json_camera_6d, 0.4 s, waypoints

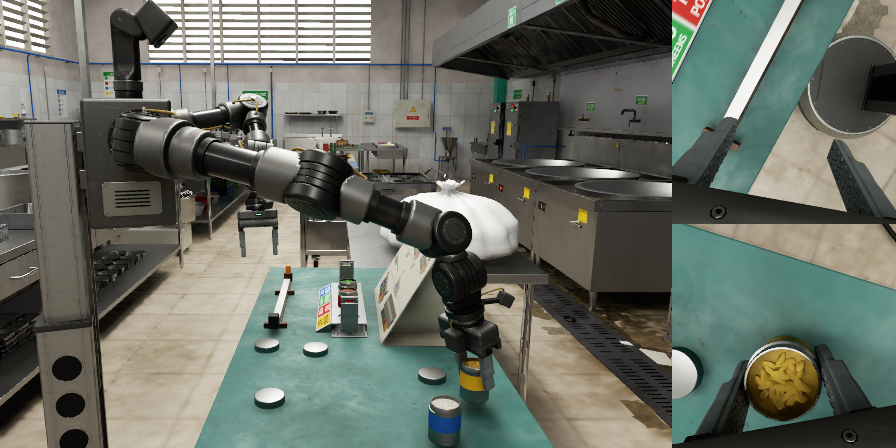R 262 284 1049, 22 92 32, 51 17 -84, 53. L -220 81 1619, 7 100 -6, -96 5 -27, 80. Base. Camera 543, 0 -98 -19
{"right": {"position": [0.262, 0.284, 1.049], "rotation": [0.833, -0.348, 0.431, 0.508, 0.169, -0.844], "gripper": 0.053}, "left": {"position": [-0.220, 0.081, 1.619], "rotation": [0.269, -0.072, -0.960, -0.961, 0.049, -0.273], "gripper": 0.080}, "base": [0.000, 0.000, 0.000]}

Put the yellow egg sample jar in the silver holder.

{"right": {"position": [0.200, 0.152, 1.138], "rotation": [0.769, -0.366, 0.524, 0.606, 0.160, -0.779], "gripper": 0.043}, "left": {"position": [-0.222, 0.081, 1.619], "rotation": [0.269, -0.073, -0.960, -0.961, 0.050, -0.273], "gripper": 0.080}, "base": [0.000, 0.000, 0.000]}
